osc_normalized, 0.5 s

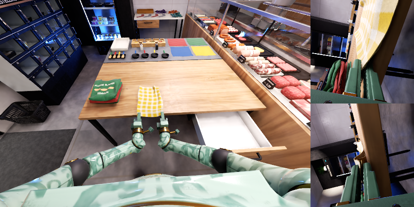R 512 -83 814, 100 -2 -8, -8 0 -100, 7. L 516 79 815, 99 -2 -11, -11 0 -99, 6. Base. Head -4 52. Camera 118 -5 1438, 62 -4 -78, -7 -100 0

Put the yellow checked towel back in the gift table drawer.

[-0.010, 0.001, -0.068, 0.000, 0.000, 0.000, 0.97, -0.010, 0.001, -0.061, 0.002, -0.003, 0.003, 0.97, 0.000, 0.000, 0.000, 0.000, 0.000]
